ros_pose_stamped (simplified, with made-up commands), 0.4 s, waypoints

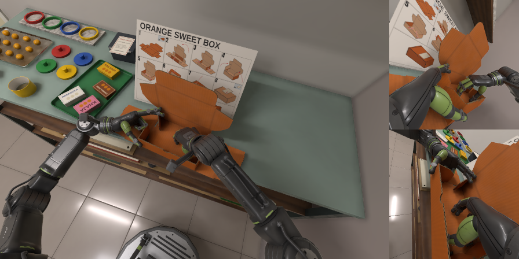R 515 143 878, -1 -2 -100, 49 87 -2, 57, tips 15 10 124, 24 83 126, 7 81 125, -10 40 66, -21 39 60. L 494 279 914, -7 -99 -12, -98 9 -19, 96, tips 14 7 124, 28 -139 103, 18 -127 121, -10 -37 59, -21 -38 54. Base. Camera 299 24 1510, 43 18 -89, 49 -87 6
right_pose: {position: {x: 0.5152, y: 0.1433, z: 0.8784}, orientation: {x: -0.251, y: -0.968, z: 0.011, w: 0.002}}
right_gripper: {position: 0.0568}
right_thumb: {thumb_x: 0.0153, thumb_y: 0.0103, thumb_z: 0.1244}
right_index: {index_x: 0.0237, index_y: 0.0829, index_z: 0.1257}
right_middle: {middle_x: 0.0067, middle_y: 0.0812, middle_z: 0.1255}
right_ring: {ring_x: -0.0096, ring_y: 0.0404, ring_z: 0.0660}
right_little: {little_x: -0.0215, little_y: 0.0390, little_z: 0.0598}
left_pose: {position: {x: 0.4940, y: 0.2788, z: 0.9142}, orientation: {x: 0.454, y: -0.593, z: 0.498, w: 0.440}}
left_gripper: {position: 0.0960}
left_thumb: {thumb_x: 0.0144, thumb_y: 0.0072, thumb_z: 0.1237}
left_index: {index_x: 0.0285, index_y: -0.1387, index_z: 0.1027}
left_middle: {middle_x: 0.0177, middle_y: -0.1271, middle_z: 0.1209}
left_ring: {ring_x: -0.0096, ring_y: -0.0373, ring_z: 0.0588}
left_little: {little_x: -0.0210, little_y: -0.0378, little_z: 0.0545}
base: {forward: 0.0000, left: 0.0000, turn_left: 0.000}

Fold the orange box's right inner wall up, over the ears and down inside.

right_pose: {position: {x: 0.5142, y: 0.1413, z: 0.8840}, orientation: {x: -0.250, y: -0.968, z: 0.024, w: 0.007}}
right_gripper: {position: 0.0525}
right_thumb: {thumb_x: 0.0153, thumb_y: 0.0148, thumb_z: 0.1239}
right_index: {index_x: 0.0238, index_y: 0.0813, index_z: 0.1254}
right_middle: {middle_x: 0.0066, middle_y: 0.0772, middle_z: 0.1250}
right_little: {little_x: -0.0214, little_y: 0.0390, little_z: 0.0593}
left_pose: {position: {x: 0.4950, y: 0.2781, z: 0.9036}, orientation: {x: 0.467, y: -0.580, z: 0.485, w: 0.458}}
left_thumb: {thumb_x: 0.0181, thumb_y: 0.0015, thumb_z: 0.1255}
left_index: {index_x: 0.0216, index_y: -0.1445, index_z: 0.0953}
left_middle: {middle_x: 0.0058, middle_y: -0.1351, middle_z: 0.1147}
left_ring: {ring_x: -0.0097, ring_y: -0.0372, ring_z: 0.0584}
left_little: {little_x: -0.0205, little_y: -0.0379, little_z: 0.0547}
